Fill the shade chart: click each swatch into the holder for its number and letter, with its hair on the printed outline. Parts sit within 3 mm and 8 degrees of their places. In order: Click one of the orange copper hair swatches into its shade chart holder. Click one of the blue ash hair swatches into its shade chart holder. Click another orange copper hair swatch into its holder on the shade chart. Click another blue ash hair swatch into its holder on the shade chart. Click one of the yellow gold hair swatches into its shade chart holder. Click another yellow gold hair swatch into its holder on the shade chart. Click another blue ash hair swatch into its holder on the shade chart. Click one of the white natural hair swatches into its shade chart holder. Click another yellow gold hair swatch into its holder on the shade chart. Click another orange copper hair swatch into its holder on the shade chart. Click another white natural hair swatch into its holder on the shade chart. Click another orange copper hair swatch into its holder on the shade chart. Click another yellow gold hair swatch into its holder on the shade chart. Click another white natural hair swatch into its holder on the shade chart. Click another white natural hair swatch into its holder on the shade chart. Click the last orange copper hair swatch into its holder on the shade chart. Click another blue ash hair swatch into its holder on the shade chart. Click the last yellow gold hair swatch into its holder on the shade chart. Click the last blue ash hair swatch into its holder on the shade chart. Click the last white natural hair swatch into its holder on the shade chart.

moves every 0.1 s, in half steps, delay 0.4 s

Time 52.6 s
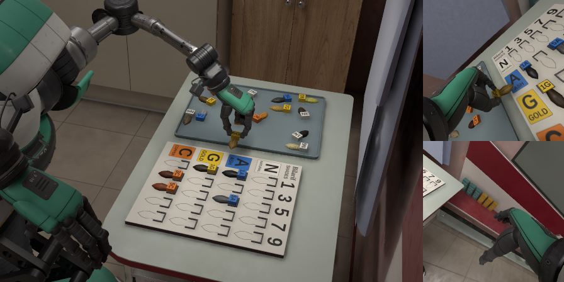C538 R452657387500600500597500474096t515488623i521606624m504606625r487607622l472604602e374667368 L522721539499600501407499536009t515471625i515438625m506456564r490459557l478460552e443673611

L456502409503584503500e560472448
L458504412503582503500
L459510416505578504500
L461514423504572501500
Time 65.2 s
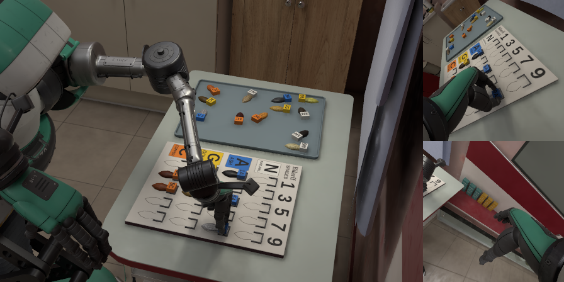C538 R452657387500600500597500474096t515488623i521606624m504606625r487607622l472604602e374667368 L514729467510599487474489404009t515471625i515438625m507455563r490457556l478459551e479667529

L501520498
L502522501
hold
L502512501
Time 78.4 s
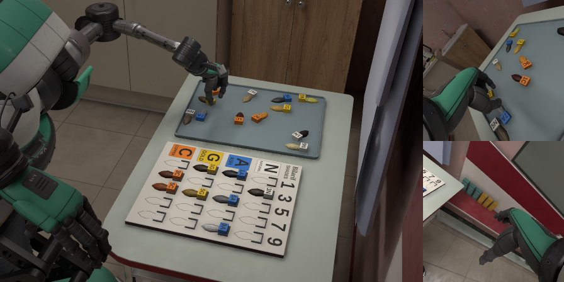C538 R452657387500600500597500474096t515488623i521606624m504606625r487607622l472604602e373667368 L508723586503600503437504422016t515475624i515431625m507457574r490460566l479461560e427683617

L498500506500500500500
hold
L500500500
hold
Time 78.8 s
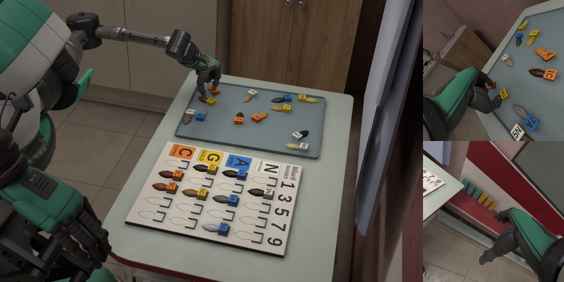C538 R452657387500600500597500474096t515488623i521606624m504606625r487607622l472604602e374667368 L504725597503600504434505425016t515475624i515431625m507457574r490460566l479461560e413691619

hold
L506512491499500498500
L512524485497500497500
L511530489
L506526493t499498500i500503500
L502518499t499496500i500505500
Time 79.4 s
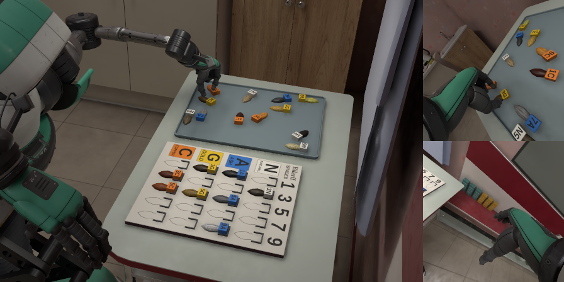C538 R452657387500600500597500474096t515488623i521606624m504606625r487607622l472604602e374667368 L504725598503600504434504425016t515475624i515431625m507457574r490460566l479461560e412691619

L500510500t500496500i501505500
L500504500t500496500i500506500
Li500504499
Lt501489497i502512496m500500498r500500498l500499498
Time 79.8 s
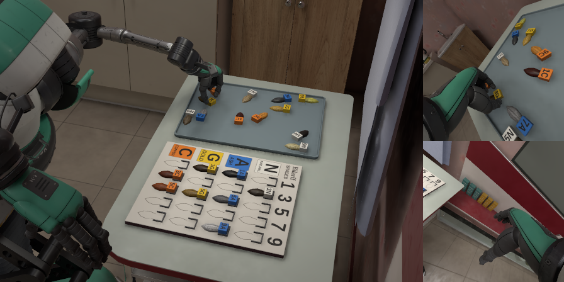C538 R452657387500600500597500474096t515488623i521606624m504606625r487607622l472604602e374667368 L506731595504600502434504425015t515474624i515432625m507457574r490460566l479461560e414690619

L500498500t502481493i503520492m500500497r500500497l501500497
L500490500t503478492i504522491m500500497r500500497l501499497
L501478498t503477492m500500497r500500497l501499497
L500464492500498500500m500500497r500500497
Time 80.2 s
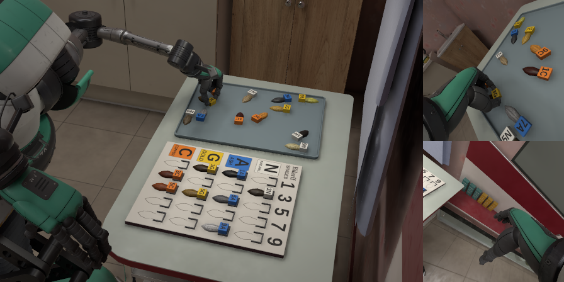C538 R452657387500600500597500474096t515488623i521606624m504606625r487607622l472604602e374667368 L507732595504600502434504425010t515472625i515436626m507457574r490460566l479461560e414690619

L499456479500496500500i503521492m500500497r500500497l500500498
L499460452498492501500m500500497r500500497l500500498
L499472421497488503500
L499484390496486505500m500500497r500499497l500499498
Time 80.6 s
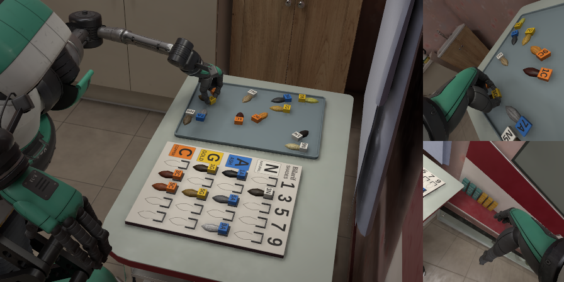C538 R452657387500600500597500474096t515488623i521606624m504606625r487607622l472604602e374667368 L507730595504600502434504425009t515471624i516438625m507457571r490460563l479460556e414690619

L498494371495482505500
L497500365495480505500m500500497l500499498e621426452
Re499498502 L496500364495480505500m500499498r499499499e620420433
L496500362493480504500e614424417
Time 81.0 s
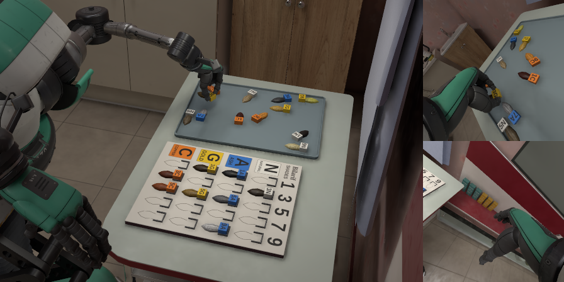C538 R452657387500600500597500474096t515488623i521606624m504606625r487607622l472604602e374667368 L506722586503600501438503422009t515471624i515438625m507457567r490460559l479460553e422685618

L496500362493480504500e605440402
L496500362490480506500m500499499r500499499e593454395
L496504364490480506500e582470388
L496508370493482504500e568476388
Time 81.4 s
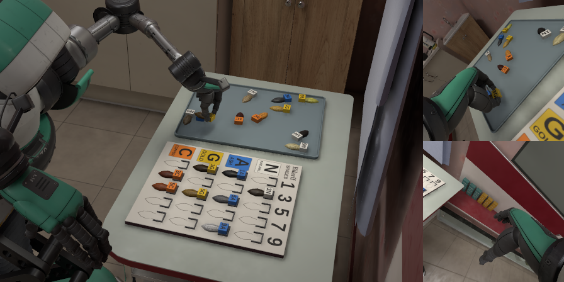C538 R452657387500600500597500474096t515488623i521606624m504606625r487607622l472604602e373666368 L506722558500600498449499414009t515471624i515438625m507456564r490459557l478459551e447670609

L495512381493484502500e551476389
L497514404493486502500e532478411
L498514431493490502500
L501508459496494501500
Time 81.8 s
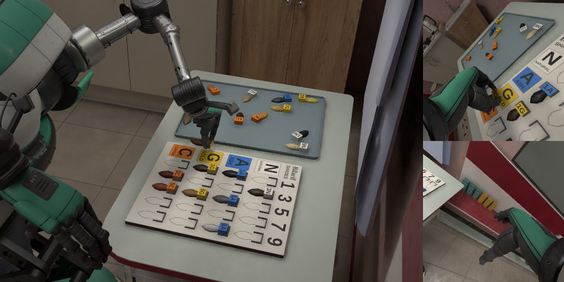C538 R452657387500600500597500474096t515488623i521606624m504606625r487607622l472604602e374667368 L505722530498600494463494407009t515471624i515438625m507455563r490458556l478459551e467659587

L499504481
L500500494
L500500500498500499500
hold
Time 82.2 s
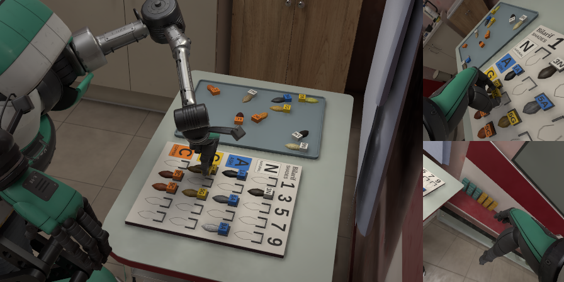C538 R452657386500600500597500474096t515488623i521606624m504606625r487607622l472604602e374667368 L504725509497599490472490404010t515471624i515438625m507455562r490458556l478459551e475656567

hold
L500500500
hold
hold
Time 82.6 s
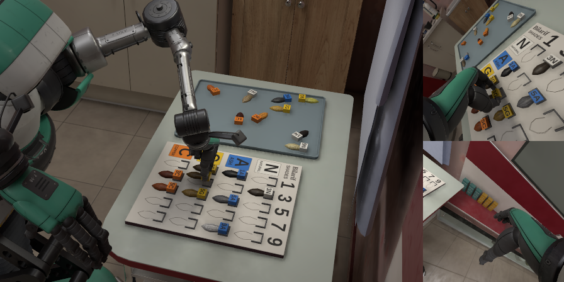C538 R452657387500600500597500474096t515488623i521606624m504606625r487607622l472604602e373667368 L504725506497599489474489404010t515471624i515438625m507455562r490458556l478459551e476656565

L499510502
L499518502498500499500
L499518502
L500510500
L501504504
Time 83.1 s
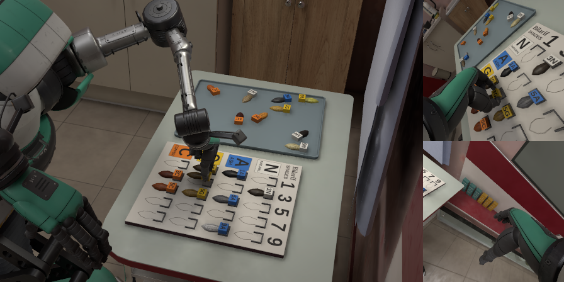C538 R452657387500600500597500474096t515488623i521606624m504606625r487607622l472604602e373667368 L504726506497599489474489404010t515471624i515438625m507455562r490458556l478459551e476656565

L500500506501500498500
L499500502509500496500
L501502498520500495500
L500506494522500496500e508488448
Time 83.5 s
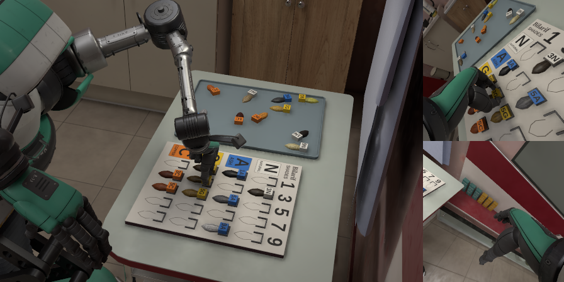C538 R452657387500600500597500474096t515488623i521606624m504606625r487607622l472604602e373667368 L504729507498599488474488404010t515471624i515438625m507455562r490458556l478459551e476658566

L500508494518500495500
L499514496t501477492r500499500e502490471
L499520498e501496480
L500522500e502500486
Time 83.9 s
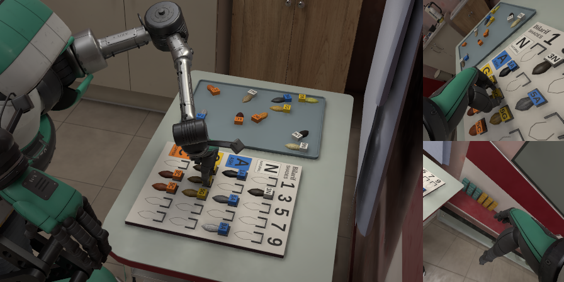C538 R452657387500600500597500474096t515488623i521606624m504606625r487607622l472604602e373667368 L504730507500600499473499404010t516471624i515438625m507455562r490458556l478459551e478657560

L500520500501500502500
L500510500
L500500500499500502500
L500496500
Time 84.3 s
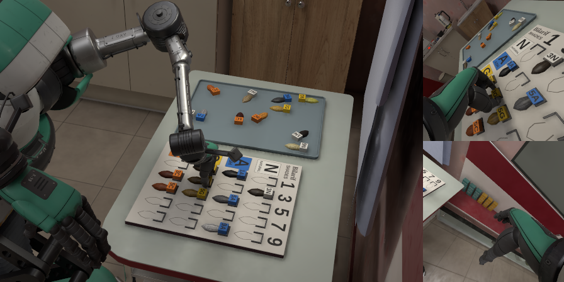C538 R452657387500600500597500474096t515488623i521606624m504606625r487607622l472604602e373667368 L504730506503600503474504404009t515470624i515437625m507455562r490457556l478459551e477655556

L500492500
hold
hold
L500496500t502484495i503517494
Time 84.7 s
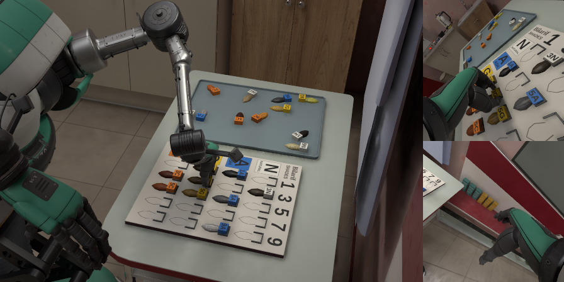C538 R452657387500600500597500474096t515488623i521606624m504606625r487607622l472604602e373667368 L505730506502600503474504404009t515470624i515437625m507455562r490457556l478459551e477654555

L500500500t501494499i501506499
L500498500t500501500i500499500
L500496500t500501500i500499500
L500490500t500501500i500499500
L499484502t500502500i500498500
L500476508500504500500t500502500i500497500
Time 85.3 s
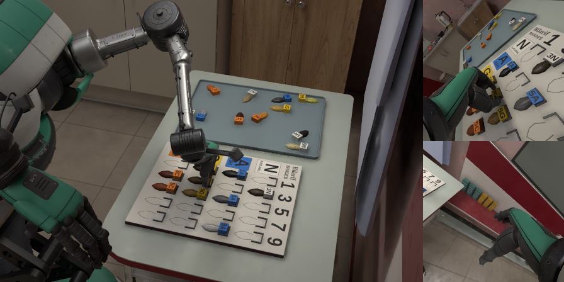C538 R452657387500600500597500474096t515488623i521606624m504606625r487607622l472604602e374667368 L505730506502600503474504404010t515471624i515437625m507455562r490457556l478459551e477654556

L505472518499512502500t500502500m500501504r500501502l500501502
L515474543501528502500m500501506r500500504l500502505
L526482573503544503500t500501500i500499500m499500506r500501504l500501504e470482587
L535490601503560505500m499500504r500503504
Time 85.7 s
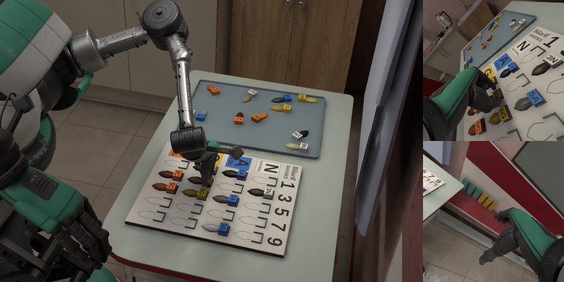C538 R452657387500600500597500474096t515488623i521606624m504606625r487607622l472604602e373667368 L505728506502600503474504404013t515473624i515434625m507455562r490457556l478459551e477653556

L539494616505570505500r500502504l500500502
L537498622505576504500m500500502r500501505e421548655
L537500622505578504500m500500502e404592656
L539502625508578502500m500500502l501500502e387612639
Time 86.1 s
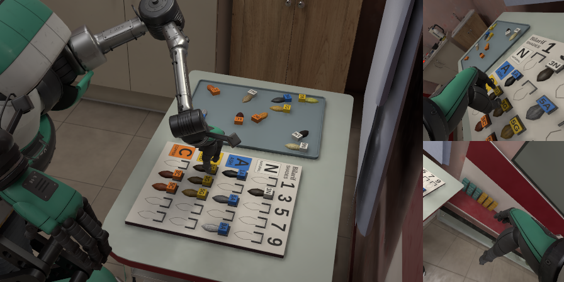C538 R452657386500600500597500474096t515488623i521606624m504606625r487607622l472604602e373667368 L508723515501600504456504410016t515475624i515432625m507456568r490458560l478460555e473650567

L540502629508576500500m500500502
L537506622508572500500m500500502
L534510611506566500500m500500502l500500501
L527512590505554497500m500500502
